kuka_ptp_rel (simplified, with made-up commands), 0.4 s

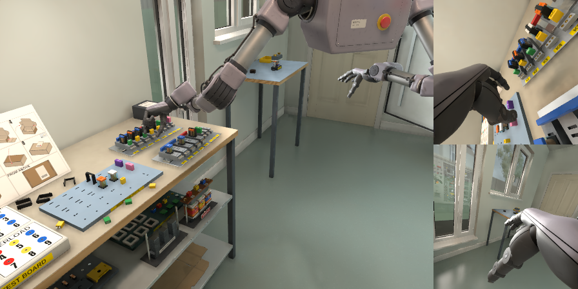R joints -46 12 139 17 -26 17, 316 -239 211, 45 39 -81, 89 -17 41, 96, tips 15 -12 123, 26 105 124, 5 106 125, -16 106 122, -40 102 103. L joints -16 42 85 -14 -74 59, 287 682 114, -40 41 -82, -59 -80 -11, 30, tips 15 -15 124, 23 -77 125, 5 -43 75, -11 -40 66, -27 -38 59. Torso joints 641. Base. Camera -992 694 655, 88 -20 -44, -24 -97 -3

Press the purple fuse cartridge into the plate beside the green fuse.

R: PTP_REL {A1 0.03, A2 0.04, A3 -0.01, A4 -0.03, A5 -0.01, A6 0.06}
L: PTP_REL {A1 -4.27, A2 7.59, A3 -14.75, A4 5.62, A5 17.62, A6 5.03}
L: GRIP(30.2)
